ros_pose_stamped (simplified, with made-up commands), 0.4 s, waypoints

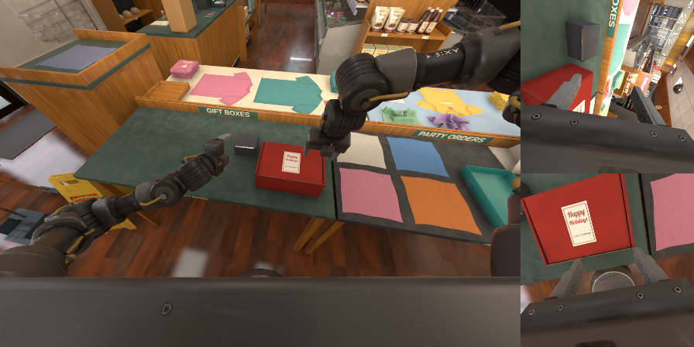R 521 -201 1075, 28 -5 -96, -18 -98 0, 80. L 580 124 1048, 87 -28 -40, 39 -12 91, 80. Base. Head 0 54. Camera 123 0 1521, 58 0 -81, 0 -100 0
right_pose: {position: {x: 0.5207, y: -0.2007, z: 1.0747}, orientation: {x: 0.986, y: -0.089, z: 0.141, w: 0.011}}
right_gripper: {position: 0.0796}
left_pose: {position: {x: 0.5801, y: 0.1235, z: 1.0480}, orientation: {x: 0.677, y: 0.494, z: 0.323, w: 0.440}}
left_gripper: {position: 0.0805}
base: {forward: 0.0000, left: 0.0000, turn_left: 0.000}
head: {pan: -0.001, tilt: 0.950}

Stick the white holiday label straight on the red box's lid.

right_pose: {position: {x: 0.5077, y: -0.2198, z: 1.0955}, orientation: {x: 0.985, y: -0.089, z: 0.149, w: 0.012}}
left_pose: {position: {x: 0.5797, y: 0.1234, z: 1.0481}, orientation: {x: 0.677, y: 0.494, z: 0.323, w: 0.440}}
head: {pan: -0.002, tilt: 0.949}
